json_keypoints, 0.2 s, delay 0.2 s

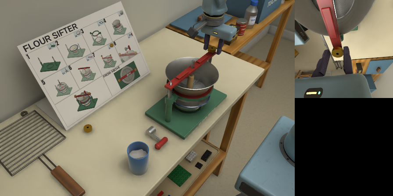R 470 -22 1015, 0 1 -100, 100 8 0, 36. Camera 101 701 1509, 49 -55 -68, -75 -66 0
{"arm": {"points": [470.4, -22.9, 1135.1, 442.4, -24.4, 1015.1, 498.1, -19.7, 1015.1]}}

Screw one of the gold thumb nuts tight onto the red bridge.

{"arm": {"points": [462.7, -10.9, 1134.9, 446.8, -33.6, 1014.9, 478.9, 12.1, 1015.0]}}
